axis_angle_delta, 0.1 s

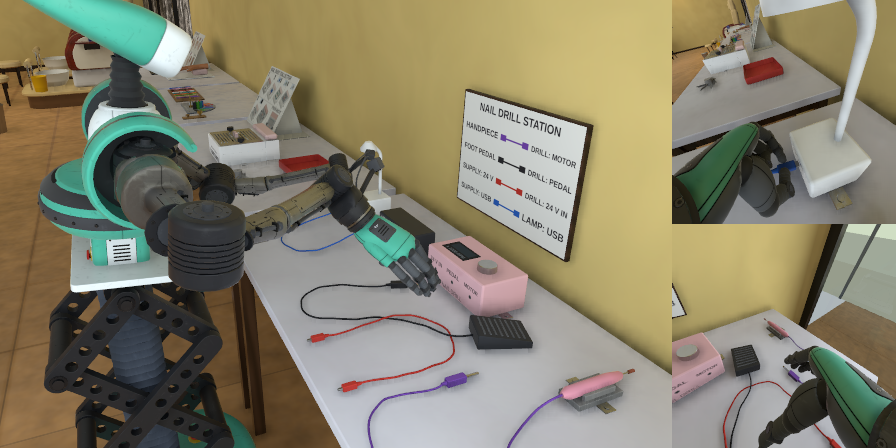R 468 -357 174, 39 17 -91, 42 -91 0, 96, tips 15 -12 123, 21 106 124, 4 106 125, -13 107 122, -28 104 102. L 643 263 36, 43 -1 -90, 2 -100 2, 3, tips 16 -34 107, 18 -57 109, 7 -46 62, -10 -43 56, -22 -42 51. Base. Camera -4 -1155 686, 35 84 -41, 92 -39 -1

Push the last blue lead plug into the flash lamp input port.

right position: 0.1 0.0 0.0
left position: 0.3 0.0 -0.1; rotation: -0.02 0.01 1.00 1.5; gripper: 0.0; thumb: 0.4 -1.9 -1.3; index: 0.4 1.9 -1.3; middle: 0.0 0.0 0.0; ring: 0.0 0.0 0.0; little: 0.0 0.0 0.0
